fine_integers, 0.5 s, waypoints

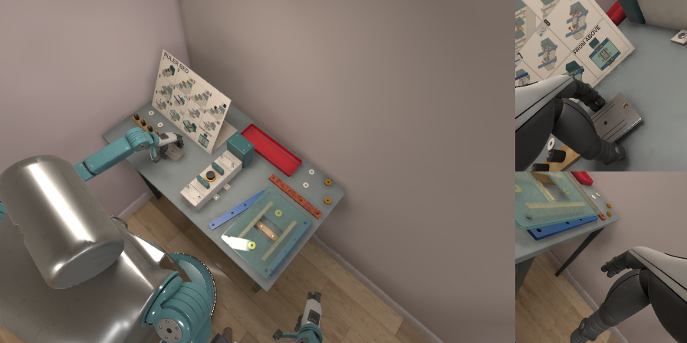R 224 -535 72, 0 0 -100, 100 0 0, 96, tips 15 -12 123, 21 106 124, 4 106 125. L 516 235 18, 0 0 -100, -98 19 0, 71, tips 15 -4 124, 24 -90 125, 6 -90 125. Base. Camera 111 -334 1120, 41 16 -90, 49 -87 7
22352,-53498,7244,-22213,-22216,0,9600,1502,-1200,12308,2122,10562,12426,404,10631,12533,51556,23455,1805,-20039,24177,35,7137,1511,-370,12414,2362,-9026,12549,618,-8988,12523,0,0,0

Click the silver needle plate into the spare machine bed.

22368,-53505,7258,-22214,-22215,0,9600,1500,-1198,12309,2123,10560,12426,403,10630,12534,51572,23491,1834,-20040,24177,39,5217,1524,-1473,12416,2358,-8133,12547,614,-8025,12526,3,23,0
